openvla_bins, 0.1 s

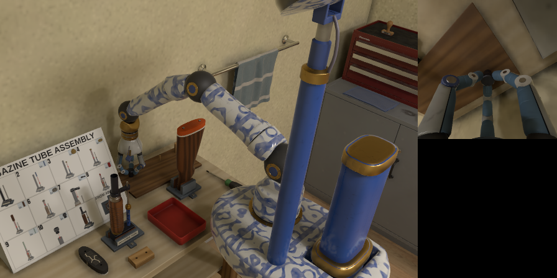R -289 115 1725, -7 83 55, -90 -28 32, 20, tips 0 -17 145, 16 9 145, -15 9 146. Base. Camera 1095, 7 -84 -54

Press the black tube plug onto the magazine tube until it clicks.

129 125 125 128 128 128 8 128 129 128 127 128 128 129 127 128 128 128 128
